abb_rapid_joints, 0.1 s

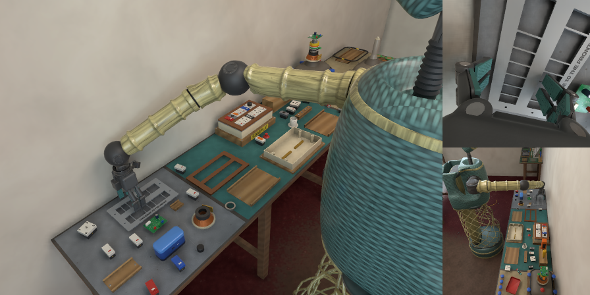R joints 88 2 61 59 -75 -64 -26, 874 129 22, -1 0 -100, -98 18 1, 95. Torso joints 717. Camera 63 655 933, 46 -65 -61, -84 -54 -6
MoveAbsJ [88.4,1.6,60.8,58.5,-74.8,-64.5,-25.9], vmax, fine, tool0;
g_MoveTo 95.1;
Set_torso [717.1];

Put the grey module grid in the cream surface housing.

MoveAbsJ [88.3,1.7,60.7,58.7,-74.8,-64.3,-25.8], vmax, fine, tool0;
